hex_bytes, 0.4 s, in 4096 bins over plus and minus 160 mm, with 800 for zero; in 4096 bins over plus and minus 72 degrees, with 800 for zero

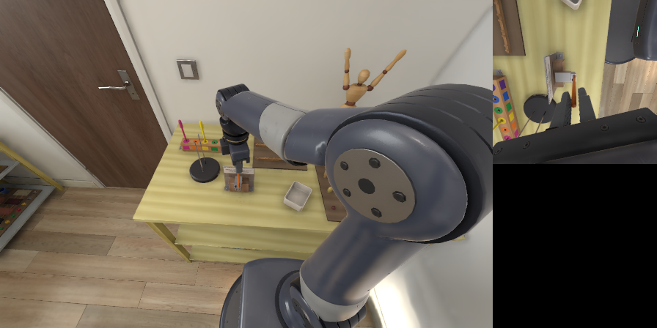R -25 451 370, 0 100 0, 24 0 -97, 14. Base. Head 4 50. Camera 662, 0 77 64, 100 0 0

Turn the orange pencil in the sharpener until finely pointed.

8047FF7FD7F4803243DE8800800800800800
